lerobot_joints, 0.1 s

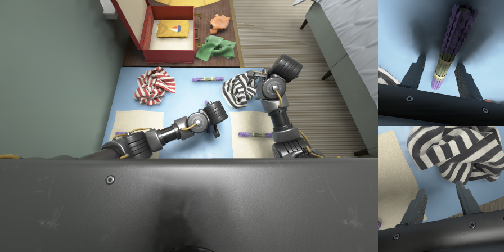R joints 22 15 -16 101 51 -111 56, 548 -322 911, 26 0 -97, 97 0 26, 50. L joints 28 -7 -68 80 6 -87 62, 472 -97 818, 43 0 -91, 0 100 0, 51. Torso joints 835. Base. Head 0 66. Camera 110 0 1508, 41 0 -91, 0 -100 0
{"right_j1.pos": 21.6, "right_j2.pos": 14.8, "right_j3.pos": -16.2, "right_j4.pos": 101.3, "right_j5.pos": 51.0, "right_j6.pos": -110.9, "right_j7.pos": 56.2, "right_grip.pos": 45, "left_j1.pos": 27.7, "left_j2.pos": -7.1, "left_j3.pos": -67.8, "left_j4.pos": 79.7, "left_j5.pos": 5.8, "left_j6.pos": -87.0, "left_j7.pos": 62.1, "left_grip.pos": 46, "t1.pos": 835.4, "forward.pos": 0.0, "left.pos": 0.0, "turn_left.pos": 0.0, "pan.pos": -0.1, "tilt.pos": 66.1}

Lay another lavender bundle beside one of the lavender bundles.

{"right_j1.pos": 21.6, "right_j2.pos": 14.7, "right_j3.pos": -16.2, "right_j4.pos": 101.2, "right_j5.pos": 51.0, "right_j6.pos": -110.8, "right_j7.pos": 56.2, "right_grip.pos": 45, "left_j1.pos": 27.5, "left_j2.pos": -7.1, "left_j3.pos": -67.8, "left_j4.pos": 78.8, "left_j5.pos": 5.9, "left_j6.pos": -86.0, "left_j7.pos": 62.1, "left_grip.pos": 46, "t1.pos": 835.4, "forward.pos": -0.1, "left.pos": 0.0, "turn_left.pos": 0.0, "pan.pos": -0.1, "tilt.pos": 66.1}
